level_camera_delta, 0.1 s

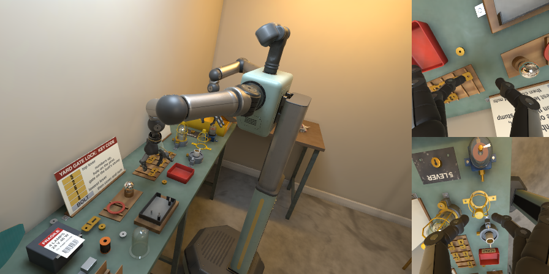R 117 642 1459, 1 100 -1, 93 -1 -37, 42, tips 0 -31 145, 23 103 129, 0 29 146, -23 103 129. L -149 703 976, -3 100 4, -70 1 -71, 57, tips 0 38 145, 23 -102 129, 0 -36 147, -23 -102 129. Base. Camera 824, 8 46 89, 99 -16 0

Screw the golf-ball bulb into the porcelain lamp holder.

R500500500500500500501t500500500i500500499m500501500r500499500 L468502459498497499501t500500500i500500500m500500500r500500500 B500500500
